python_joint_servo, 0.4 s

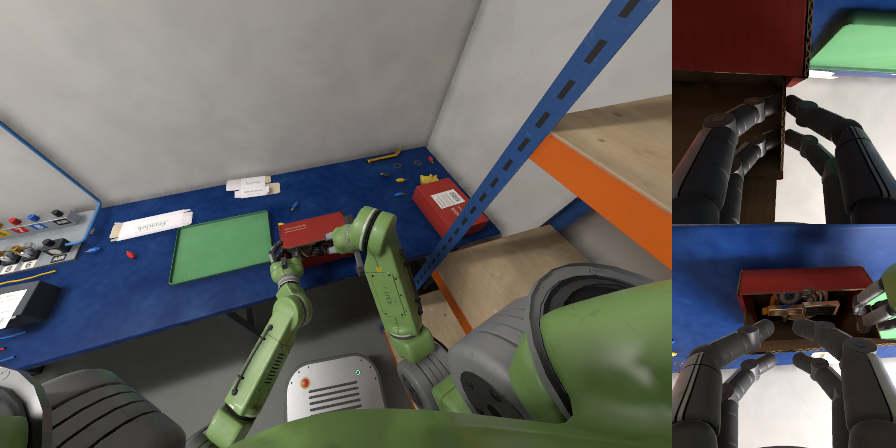R joints -19 -35 60 110 128 134 51, 437 -84 211, 49 13 -86, -15 99 6, 16, tips 18 -16 146, 18 16 147, -18 16 147, -18 -16 147. L joints -35 -31 22 106 108 57 138, 502 95 114, 94 11 -33, -12 99 -2, 0, tips 18 6 147, 18 -7 146, -18 -7 146, -18 6 145. Torso joints 704. Base. Head -10 54. Camera 102 -12 761, 58 -10 -81, -17 -99 0
right.servo_j([-0.332, -0.609, 1.055, 1.918, 2.242, 2.331, 0.888])
right.gripper.move(0.016)
right.move_thumb(0.018, -0.016, 0.146)
right.move_index(0.018, 0.016, 0.147)
right.move_middle(-0.018, 0.016, 0.147)
right.move_ring(-0.018, -0.016, 0.147)
left.servo_j([-0.610, -0.547, 0.383, 1.858, 1.886, 0.992, 2.402])
left.gripper.move(0.000)
left.move_thumb(0.018, 0.006, 0.147)
left.move_index(0.018, -0.007, 0.146)
left.move_middle(-0.018, -0.007, 0.146)
left.move_ring(-0.018, 0.006, 0.145)
torso.move(0.704)
base.move(0.000, 0.000, 0.000)
head.move(-0.166, 0.940)

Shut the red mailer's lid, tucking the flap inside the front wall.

right.servo_j([-0.363, -0.475, 1.138, 1.654, 2.180, 2.481, 0.831])
left.servo_j([-0.605, -0.546, 0.389, 1.852, 1.909, 1.000, 2.375])
left.move_thumb(0.018, -0.014, 0.136)
left.move_index(0.018, 0.019, 0.130)
left.move_middle(-0.018, 0.014, 0.135)
left.move_ring(-0.018, -0.010, 0.138)
